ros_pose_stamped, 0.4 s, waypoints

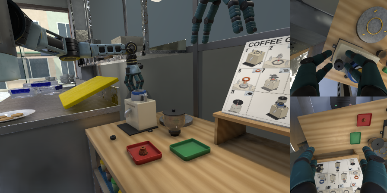R 564 -78 389, 0 0 -100, 0 100 0, 112, tips 19 -66 131, 19 66 131, -19 66 131, -19 -66 131. L 534 508 205, 7 4 -100, 51 -86 0, 31, tips 19 24 131, 19 -23 131, -19 -23 131, -19 23 131. Base. Camera 256 -387 324, 35 92 -18, 93 -36 -6
right_pose: {position: {x: 0.5643, y: -0.0779, z: 0.3891}, orientation: {x: 0.000, y: -1.000, z: 0.001, w: 0.001}}
right_gripper: {position: 0.1117}
right_thumb: {thumb_x: 0.0186, thumb_y: -0.0658, thumb_z: 0.1312}
right_index: {index_x: 0.0186, index_y: 0.0657, index_z: 0.1312}
right_middle: {middle_x: -0.0186, middle_y: 0.0657, middle_z: 0.1312}
right_ring: {ring_x: -0.0186, ring_y: -0.0657, ring_z: 0.1312}
left_pose: {position: {x: 0.5337, y: 0.5078, z: 0.2053}, orientation: {x: -0.963, y: -0.266, z: -0.040, w: 0.009}}
left_gripper: {position: 0.0307}
left_thumb: {thumb_x: 0.0186, thumb_y: 0.0237, thumb_z: 0.1310}
left_index: {index_x: 0.0186, index_y: -0.0232, index_z: 0.1311}
left_middle: {middle_x: -0.0186, middle_y: -0.0233, middle_z: 0.1306}
left_ring: {ring_x: -0.0186, ring_y: 0.0230, ring_z: 0.1310}
base: {forward: 0.0000, left: 0.0000, turn_left: 0.000}

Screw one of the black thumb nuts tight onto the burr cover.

left_pose: {position: {x: 0.5183, y: 0.5164, z: 0.2050}, orientation: {x: -0.698, y: -0.715, z: -0.029, w: 0.028}}
left_gripper: {position: 0.0308}
left_thumb: {thumb_x: 0.0186, thumb_y: 0.0238, thumb_z: 0.1309}
left_index: {index_x: 0.0186, index_y: -0.0234, index_z: 0.1310}
left_middle: {middle_x: -0.0186, middle_y: -0.0236, middle_z: 0.1302}
left_ring: {ring_x: -0.0186, ring_y: 0.0232, ring_z: 0.1309}
base: {forward: -0.0001, left: 0.0000, turn_left: 0.000}
